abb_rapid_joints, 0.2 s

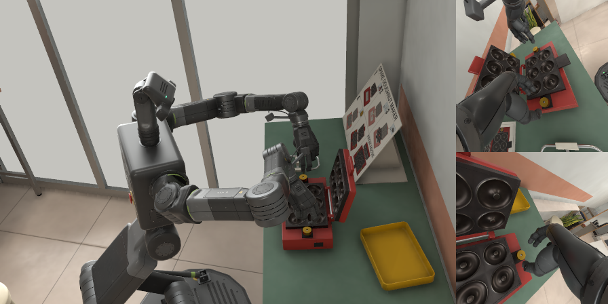R joints 125 46 -121 122 80 -101 141, 425 -282 140, 0 0 -100, 31 -95 0, 42, tips 15 18 124, 24 75 125, 6 75 125, -10 40 66, -21 39 60. L joints 84 13 -65 70 97 -79 -43, 523 -45 140, 0 0 -100, 12 99 0, 42, tips 15 -18 124, 24 -76 125, 6 -75 125, -10 -40 66, -22 -39 59. Torso joints 237. Base. Camera -36 -1360 1372, 17 76 -62, 94 -31 -12
T_ROB_R: MoveAbsJ [125.2,46.2,-121.1,121.9,79.6,-101.4,141.1], vmax, fine, tool0;
T_ROB_R: g_MoveTo 41.9;
T_ROB_R: Set_thumb [15.0,18.3,124.3];
T_ROB_R: Set_index [23.7,75.1,125.2];
T_ROB_R: Set_middle [6.1,75.3,125.3];
T_ROB_R: Set_ring [-10.0,40.0,65.7];
T_ROB_R: Set_little [-21.5,39.1,59.9];
T_ROB_L: MoveAbsJ [83.6,12.8,-64.9,70.4,96.6,-79.3,-43.2], vmax, fine, tool0;
T_ROB_L: g_MoveTo 42.1;
T_ROB_L: Set_thumb [15.0,-18.4,124.3];
T_ROB_L: Set_index [23.5,-75.6,125.4];
T_ROB_L: Set_middle [5.8,-75.4,125.3];
T_ROB_L: Set_ring [-10.0,-40.2,65.6];
T_ROB_L: Set_little [-21.6,-39.3,59.4];
Set_torso [236.7];
Set_base [0.0,0.0,0.0];

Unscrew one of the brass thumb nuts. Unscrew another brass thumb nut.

T_ROB_R: MoveAbsJ [124.6,46.2,-121.4,122.1,79.0,-101.0,141.6], vmax, fine, tool0;
T_ROB_R: g_MoveTo 36.8;
T_ROB_R: Set_thumb [15.0,21.8,124.3];
T_ROB_R: Set_index [23.7,73.6,125.1];
T_ROB_R: Set_middle [6.1,72.8,125.3];
T_ROB_R: Set_ring [-10.0,40.0,65.5];
T_ROB_R: Set_little [-21.1,38.3,59.5];
T_ROB_L: MoveAbsJ [82.8,11.3,-64.9,67.5,97.8,-81.2,-49.5], vmax, fine, tool0;
T_ROB_L: g_MoveTo 34.4;
T_ROB_L: Set_thumb [15.0,-22.8,124.3];
T_ROB_L: Set_index [23.6,-72.7,125.4];
T_ROB_L: Set_middle [5.8,-72.5,125.3];
T_ROB_L: Set_ring [-10.0,-40.2,65.5];
T_ROB_L: Set_little [-21.3,-39.4,59.5];
Set_base [-0.1,0.0,0.0];
